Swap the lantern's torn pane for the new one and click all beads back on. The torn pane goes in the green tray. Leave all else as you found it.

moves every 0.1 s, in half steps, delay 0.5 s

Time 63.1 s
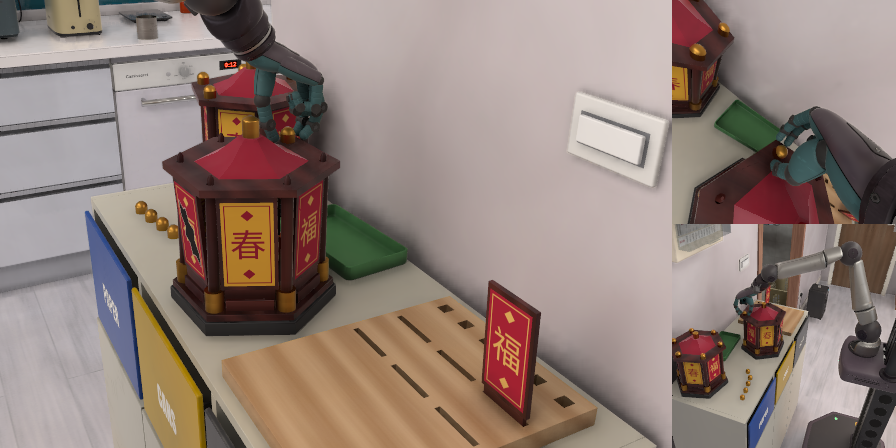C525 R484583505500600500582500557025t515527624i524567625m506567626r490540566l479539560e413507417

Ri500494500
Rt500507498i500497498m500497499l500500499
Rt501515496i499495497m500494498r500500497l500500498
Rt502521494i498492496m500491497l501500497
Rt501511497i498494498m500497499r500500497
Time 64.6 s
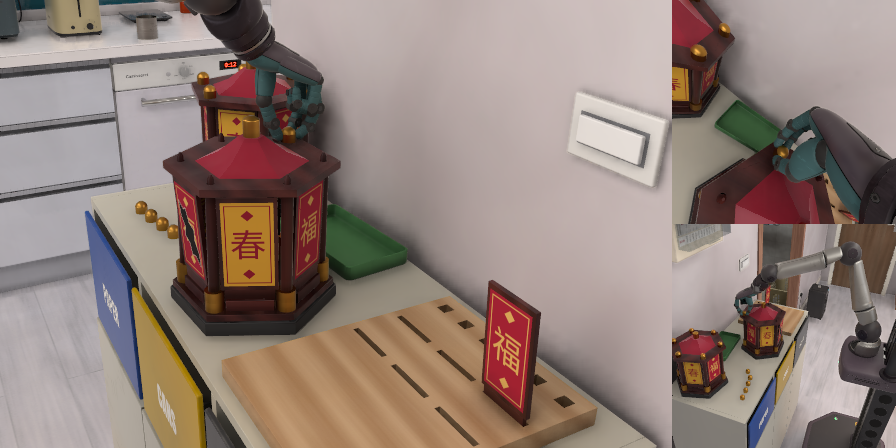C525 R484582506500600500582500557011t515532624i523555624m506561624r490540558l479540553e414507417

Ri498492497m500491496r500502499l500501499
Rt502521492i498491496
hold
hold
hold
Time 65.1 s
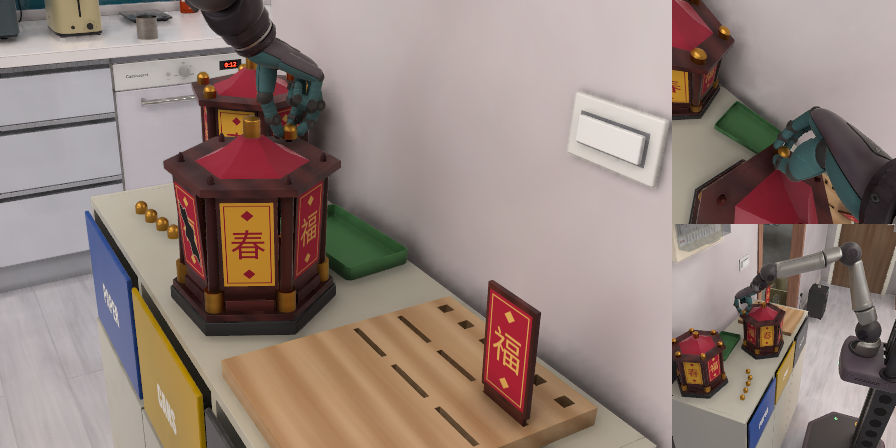C525 R484581506500600500582500557009t515534624i524555625m506561624r490541557l478541551e413507417

hold
R498486495t502519493i498492497
R495472496t502517494i498493497
R480456502t502516495i498493498m500491496
R457450515i498494498
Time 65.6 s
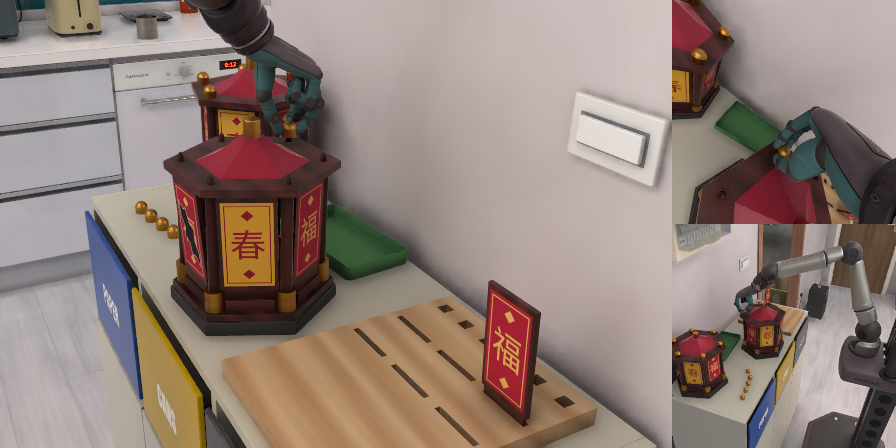C525 R483581505500600500582500557009t515534623i524555624m505562624r490543556l478542551e413507416

R423464529500502500500t502515495e461482505
R394486543500504500500
R376514548
R372536549500506500500m500492496
R374556543500506500500
R379572537500508500500
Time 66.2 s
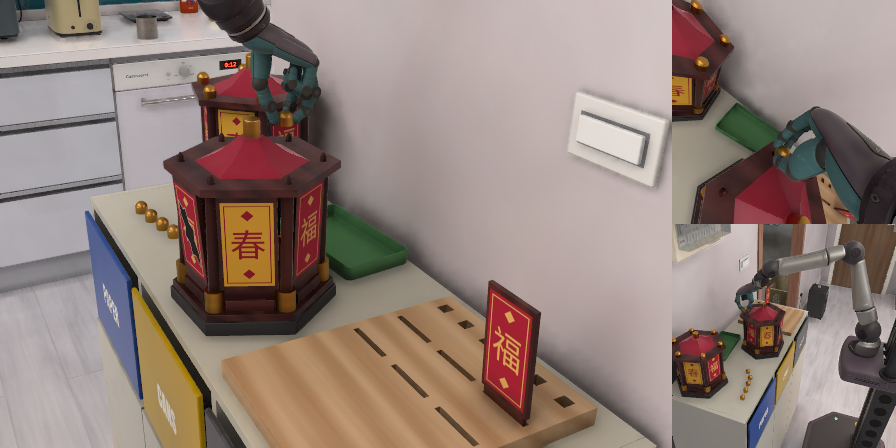C525 R480575506500600500582500557010t515534624i523555625m505562624r490543556l478542551e408505416

R387588527
R399600519502506501500
R416616509502506501500t501514496i499494498m500492497e508510542
R432628502502508501500
R450636495500508500500
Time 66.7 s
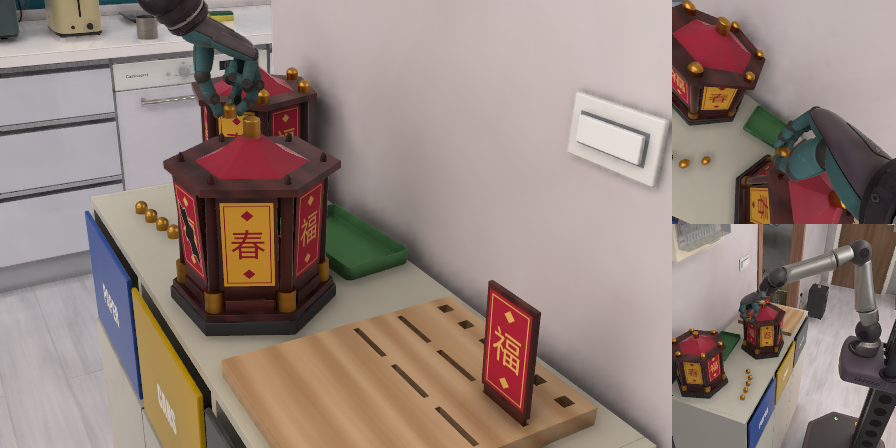C525 R457580515500600500584500554010t515534624i523555625m505562624r490543556l478542551e399501421

R463640489
R476636486500506500500
R485628485
R490610487502504501500e538538561
R496590490
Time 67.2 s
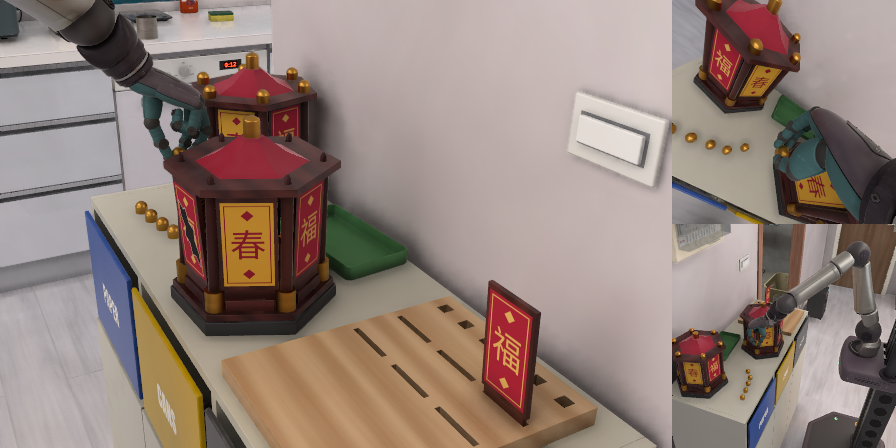C525 R439603518500600500587500549010t515534624i523555625m505562624r490543556l478542551e400503430

R497566492
R498546495t501511496i499496498m500493497
R499526497500500500500t500504499i500499499m500498499
Rt500499500i500501500m500501500
Rt500497500i500503500m500503500
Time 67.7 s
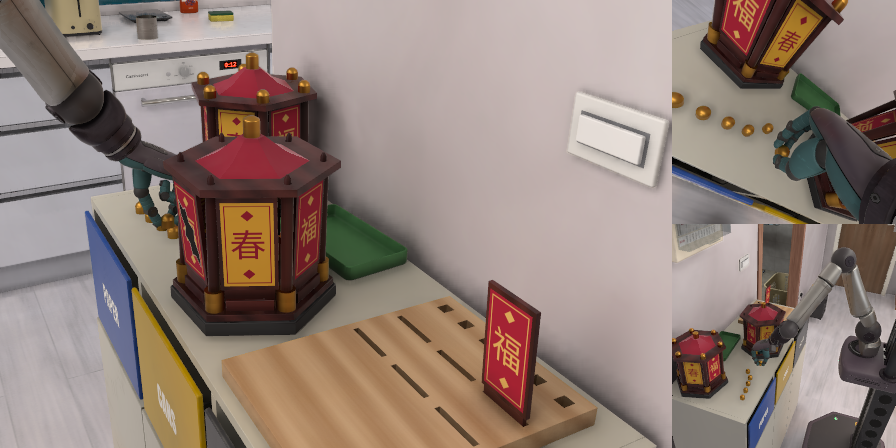C525 R436626517500600500588500547010t515534624i523555625m505562624r490543556l478542551e407509442

Rt500495500i500505500m500505500
Rt500491500i501515500m500511501r500498504l500498504
Ri500512500m501507501r500499504l500499503
Rt501496500m501501500r499500505l501498505
Rm500498500r500499505l500500503
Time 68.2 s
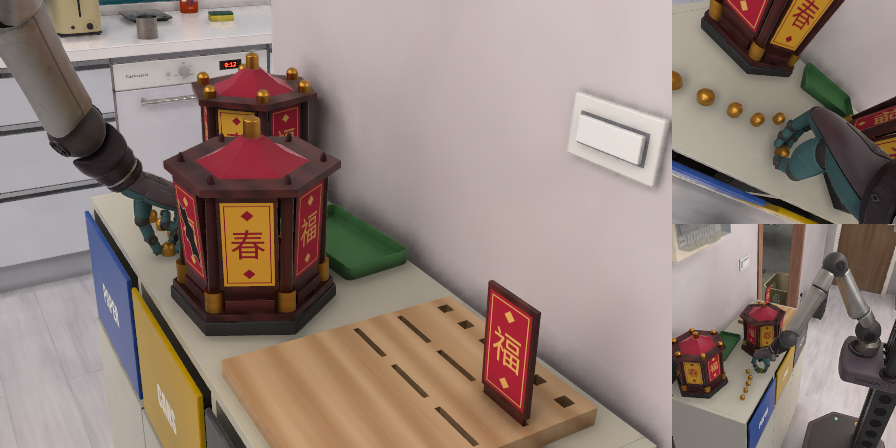C525 R436634516500600500588500547013t514532624i524557625m505563624r490543556l478542551e409512446

Rl500500503
Rr500499503l500500502
Rr500500502
Rr500500502l501500501
Rl501500501
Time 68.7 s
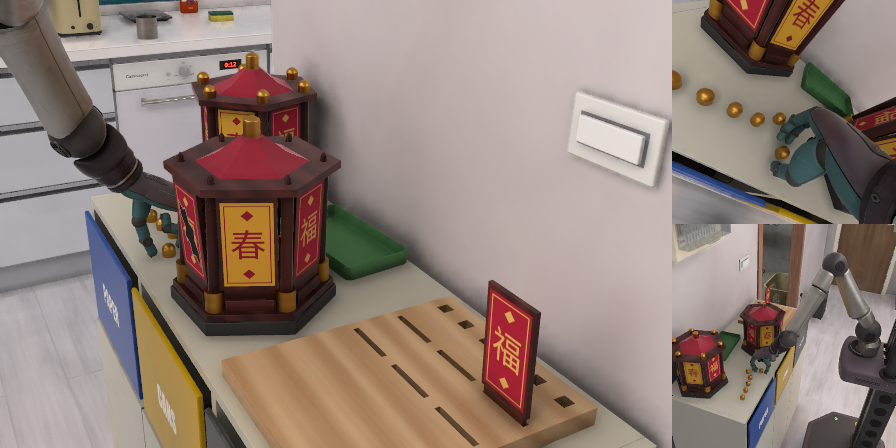C525 R436634516500600500588500547032t515523624i524570625m506571625r490542561l478540555e409512446

hold
R499496497l500499501
R499480497
R500458496t500499500i500501500m501501500
R499434493500504500500
R499414491500506500500
R499392487500510500500t500499500
R502372484500514500500
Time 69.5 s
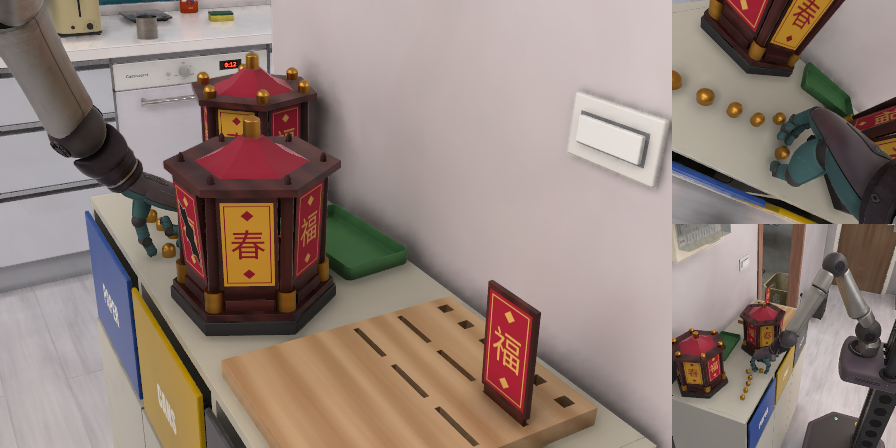C525 R436633516500600500588500547032t515523624i524570625m506570625r490540566l479539559e409512446

R507360479500516500500
R512354477500518500500e440464425
R520356472500518500500
R528358468500518500500
R538362461499518502500
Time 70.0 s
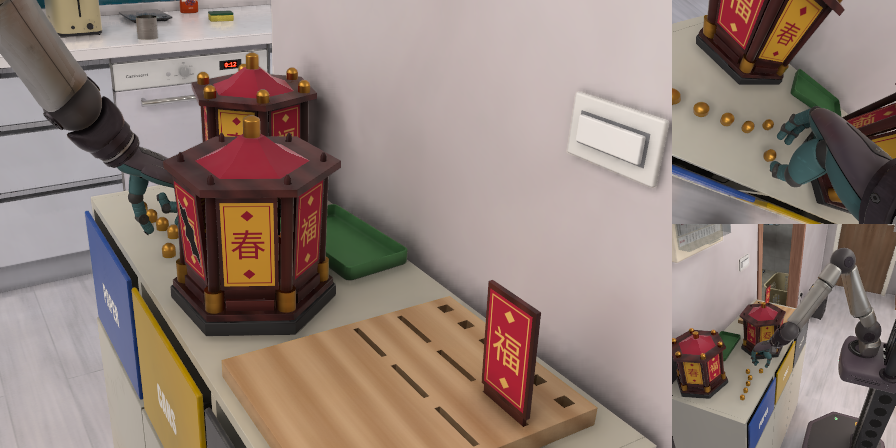C525 R436619515500600500590500543034t515522624i524571625m507571625r490540566l479539559e401505436

R548368457499516502500
R560376449499516502500
R574388442500514500500
R587404432500512500500
R597420423500512500500
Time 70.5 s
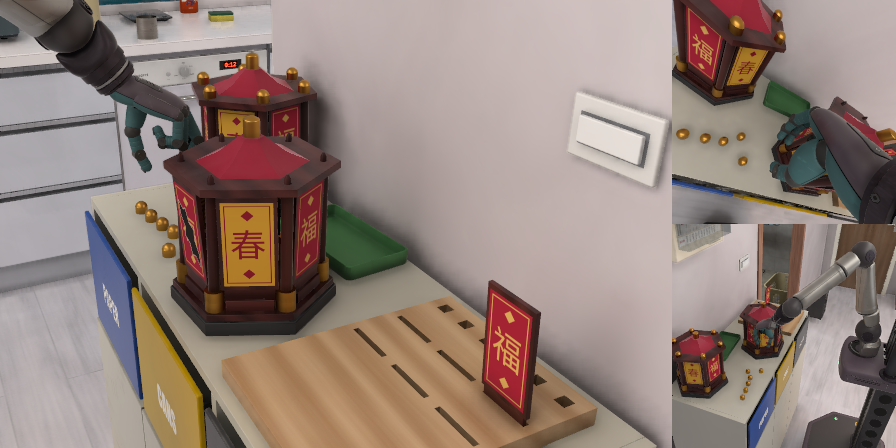C525 R439592511501600500595499532034t515522624i524571625m507571625r490540566l479539559e389499423

R604440415500510500500
R606460412500508500500
R595480416501508498500
R575496427
R548502451
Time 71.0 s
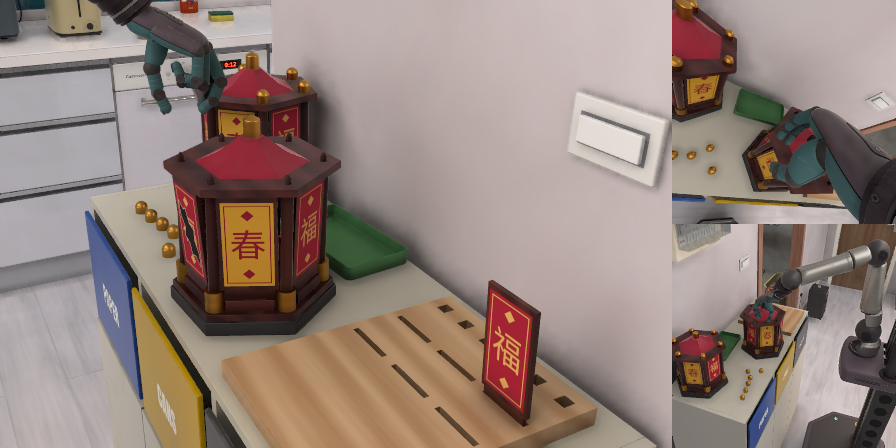C525 R452570501500600500597500523034t515522624i524571625m507571625r490540566l479539559e382497417

R525504471
R509502489500502500500
R502500494
hold
hold
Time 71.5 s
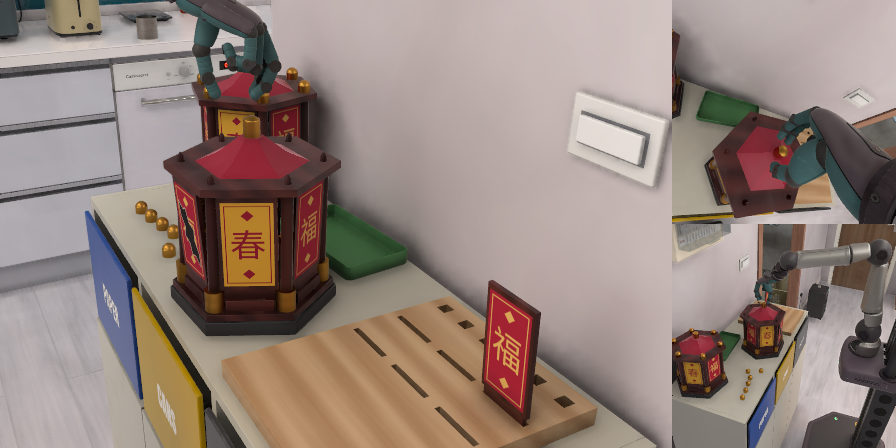C525 R471564486500600500598500518034t515522624i524571625m507571625r490540566l479539559e383497415

R501510498
R503522499
R503532499
R503534499
R501534498
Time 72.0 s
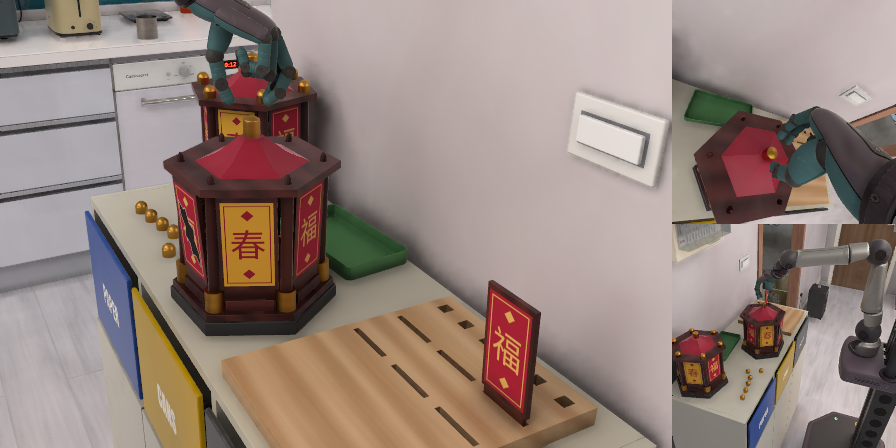C525 R473564484500600500599500517034t515522624i524571625m507571625r490540566l479539559e383497415

R499530497
R499522497
hold
hold
Rt500505500i500496500m500496500
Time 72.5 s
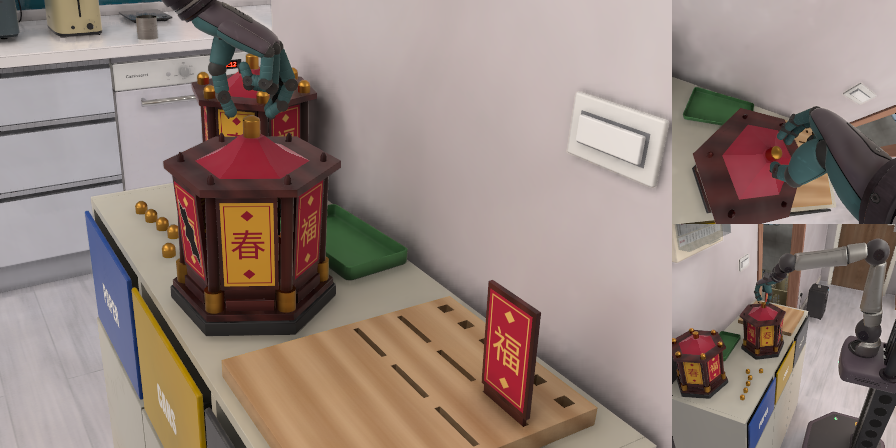C525 R474570484500600500599500517034t515522624i524571625m507571625r490540566l479539559e385498416

hold
Rm500496500
Rt500504500i500497500m500496500
Ri500497500m500496500
Rt500504500i500496500m500496500
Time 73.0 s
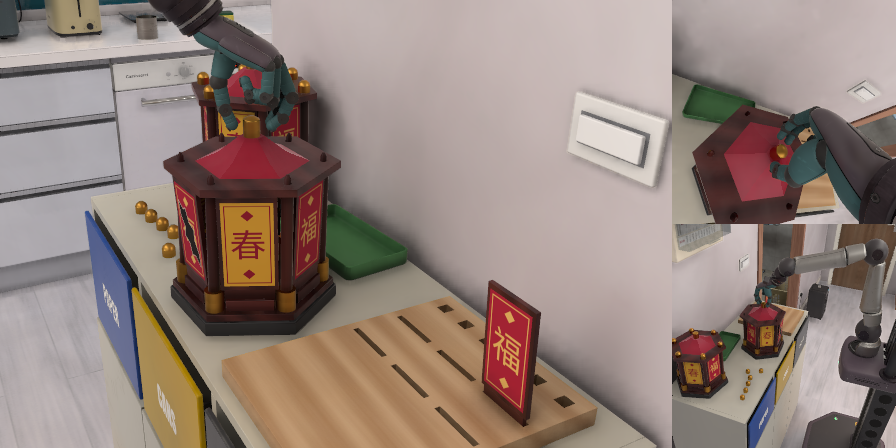C525 R474572484500600500599500517032t515523624i524570625m507570625r490540566l479539559e386498416

Rt500499500i500496500m500495500
Ri500496500m500495500
Ri500496500m500495500
Ri500496500m500501500
Ri500496500
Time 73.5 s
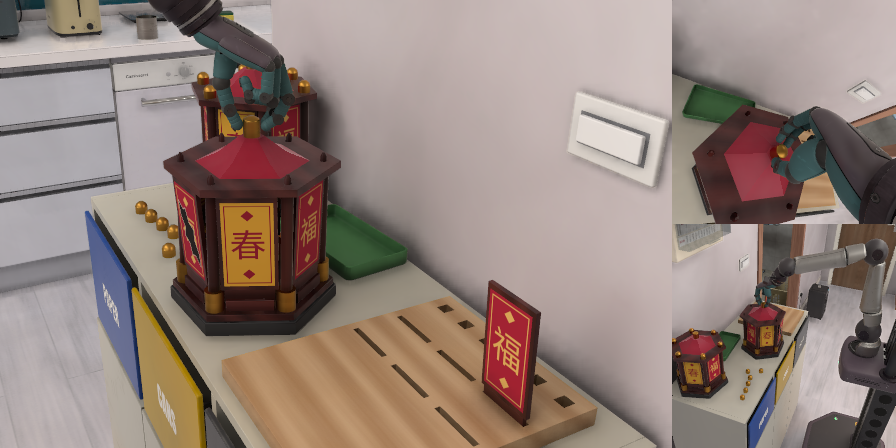C525 R474572484500600500599500517020t515529624i524565625m507564625r490540566l479539559e386498416

Rt500504499i500499500m499497499
Rt501511498i499497499m499493498r500500498l500501498
Ri499496498r500500497l501500497
R497498497t501512497i499495498m500494498r500500497l501501497
R493498495t501514496i499494498m500493497r500500497l501501498
R492498494t501515496i499493498m500492497r500500497l501500498
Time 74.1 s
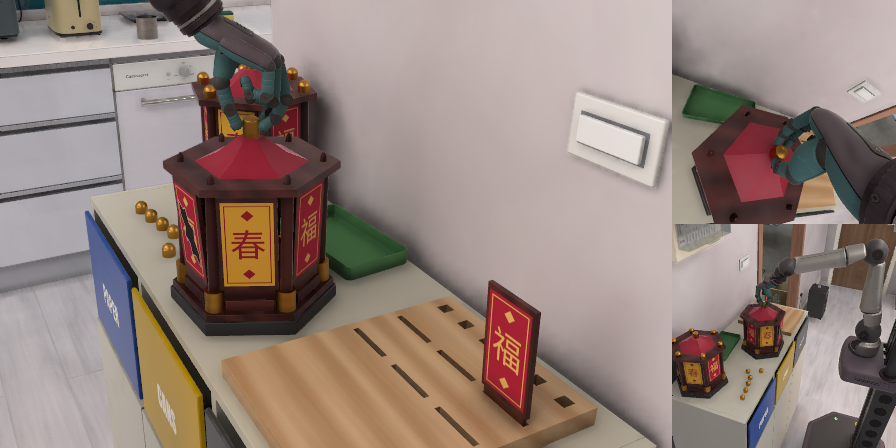C525 R474572484500600500599500517018t515527624i524559626m507562625r490540566l479539559e386498416

R490498494r500500497l500500498
Rt501515495i498492497m499491496r500500497l500500498
R495494496t501516495i498490497m499489495r500500497l500500498
R497488497t501518494i498489496m499488494l500501498
R499482497t501519493m500487494r499501498l500501498
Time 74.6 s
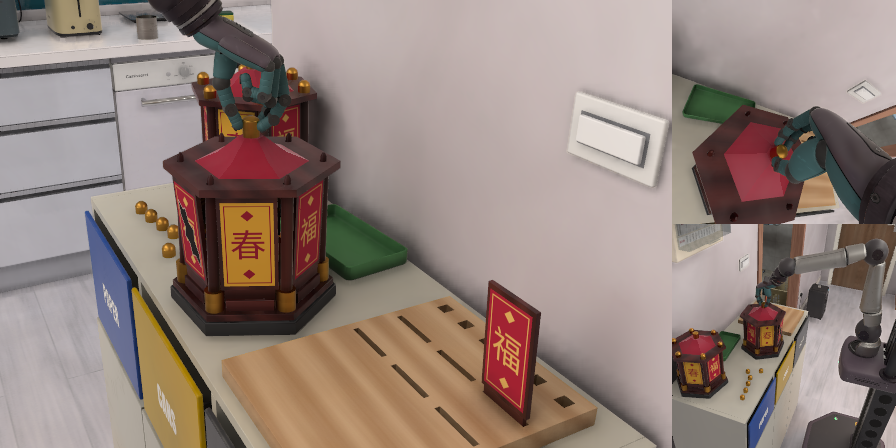C525 R474572484500600500599500517014t515530624i524559625m506560625r490540562l479540556e386498416

R499478497
R499474497l500501499
R499472497m499488494r500501499
R498468499
R499468497
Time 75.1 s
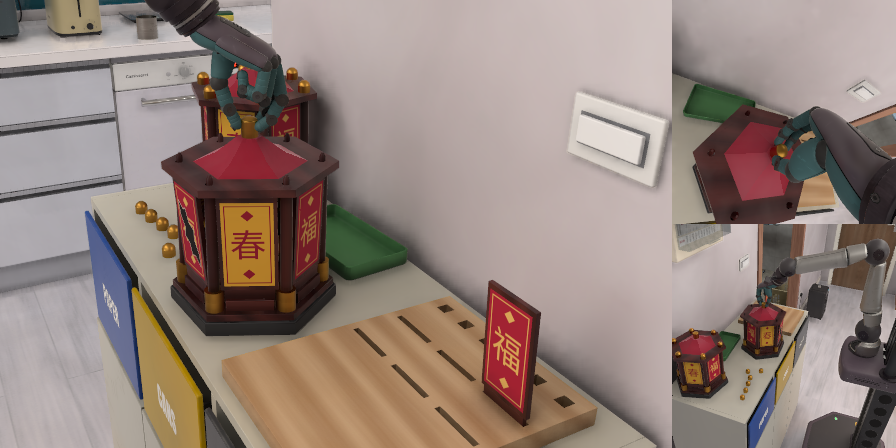C525 R473572484500600500599500516013t516531624i524559625m506560625r491540558l479541552e385497416

R499462497r500502499
R499460497
R499466497
hold
hold
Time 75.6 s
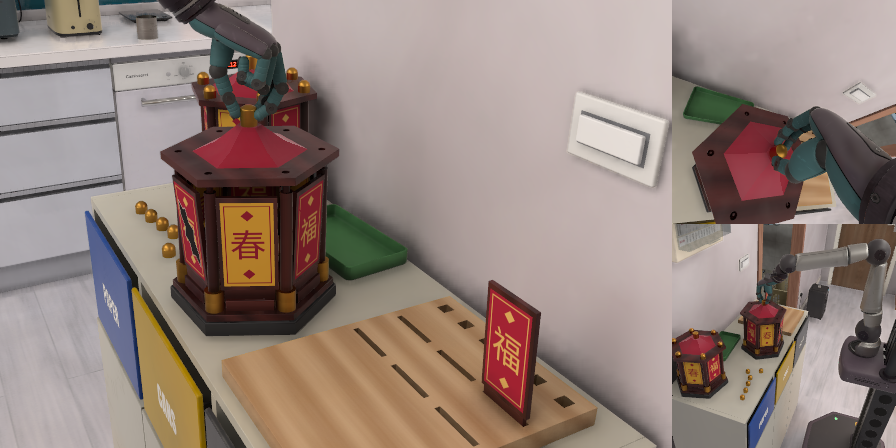C525 R473568484500600500599500516014t516531624i524559625m507560625r490542557l478542551e384497416

hold
hold
R506492474
R514488450
R526482411
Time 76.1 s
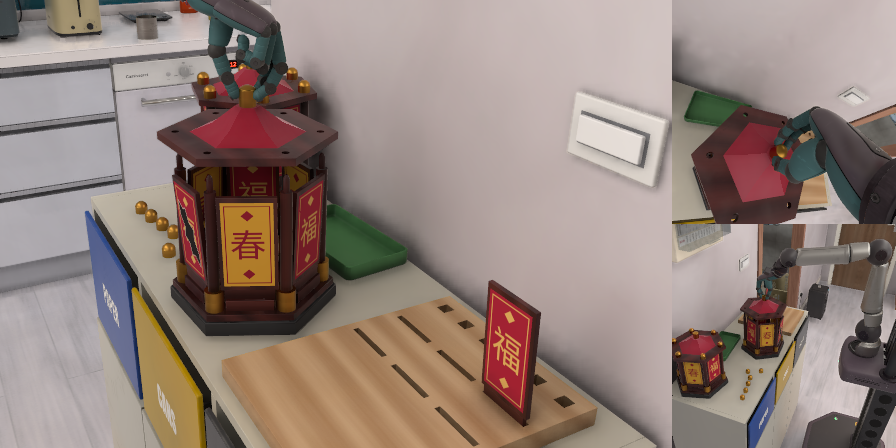C525 R473562484500600500599500517014t516531624i524559625m507560625r490543556l478542551e383497415

R533480384
R539480365
R540482356
R540486352
R538492351500502500500
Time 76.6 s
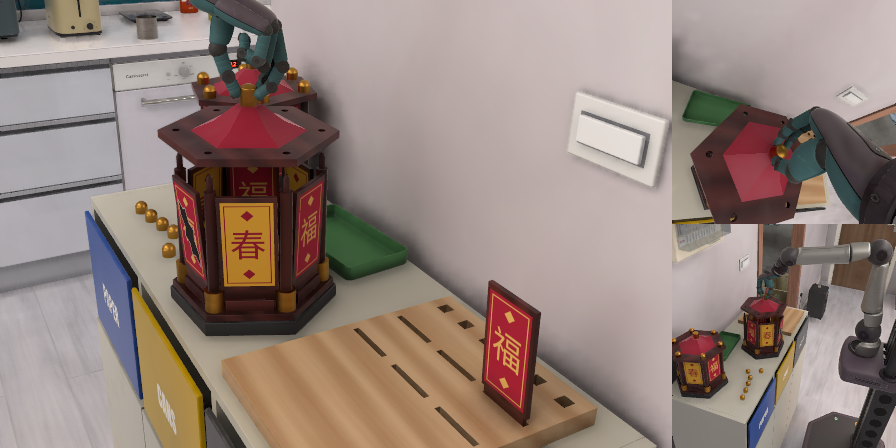C525 R474561480500600500599500516014t516531624i524559625m507560625r490543556l478542551e380497414

R536502350
R536514355
R537542368498504499500
R540570387498506499500
R541602417
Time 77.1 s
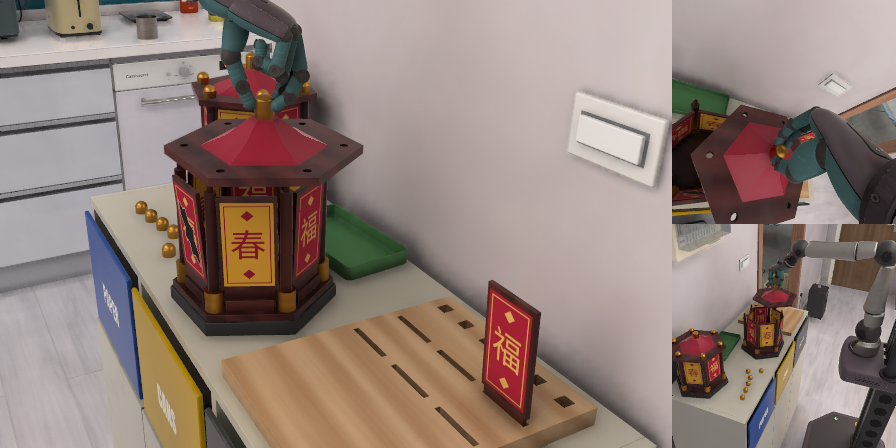C525 R482559455500600500599500517014t515531624i524559625m507560625r490543556l478542551e374496413

R540622445500508500500e567506478
R535636469
R531642483501508498500
R527644487501506498500
R524640490501506498500
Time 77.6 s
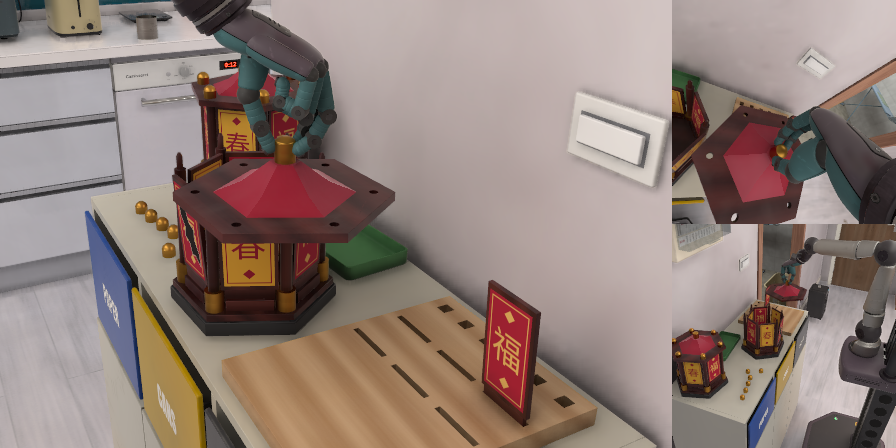C525 R490566429500600500599500514014t515531624i524559625m507560625r490543556l478542551e378497412

R518626492
R511606494500504500500
R506582496
R501564498
R498546499
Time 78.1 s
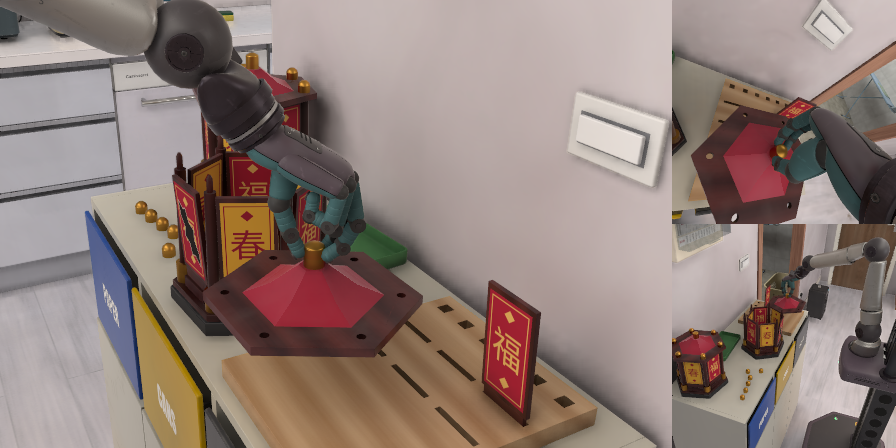C525 R497592423500600500600500510014t515531624i524559625m507560625r490543556l478542551e394499408

R498534499t501515495i498493497m499490495
R498520499t500505499i499498499m500497499
R498510499t500499500i500501500m500501500
Rt500497500i500503500m500503500
Rt500496500i500505500m500505500
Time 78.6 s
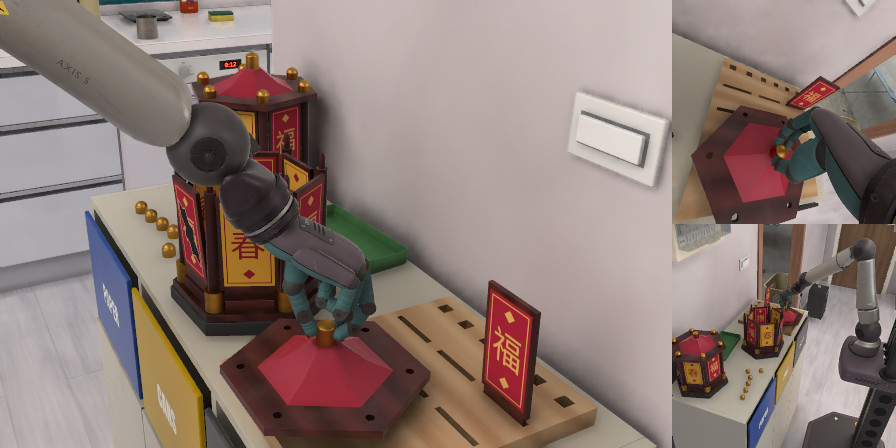C525 R499612422499600500600501508014t515531624i524559625m507560625r490543556l478542551e405503409

Rt500491500i500512500m500513500r500498504l500498504
Rt500494500i500510500m500510500r500499503l500499503
Rt500497500i500506500r500498506l501498506
Rm499500500r500499504
Rt500501500r500500504l501499504
